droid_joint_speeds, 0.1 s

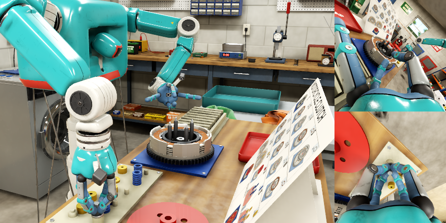R joints 82 88 -122 85 -66 48 10, 382 -593 895, -1 0 -100, -98 19 1, 7, tips 0 -10 123, 9 0 123, 0 10 124, -11 0 123. L joints 84 25 -127 113 -55 -72 -39, 388 -44 979, 52 -85 1, 0 2 100, 12, tips 0 13 123, 96 0 109, 0 -13 123, -93 0 111. Torso joints 508. Base. Camera 657 -1074 1242, -26 92 -28, 96 28 2

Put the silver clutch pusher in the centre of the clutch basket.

[0.07, 0.05, 0.01, 0.04, -0.03, 0.07, 0.03, 1.00, 0.000, 0.000, 0.000, 0.017, 0.000, 0.015, 0.000, 0.016, 0.015, -0.019, 0.000, 0.017, 0.00, 0.00, 0.00, 0.00, 0.00, 0.00, 0.00, 0.90, 0.000, 0.000, 0.000, 0.000, 0.000, 0.000, 0.000, 0.000, 0.000, 0.000, 0.000, 0.000, 0.000, 0.000, 0.000, 0.00]
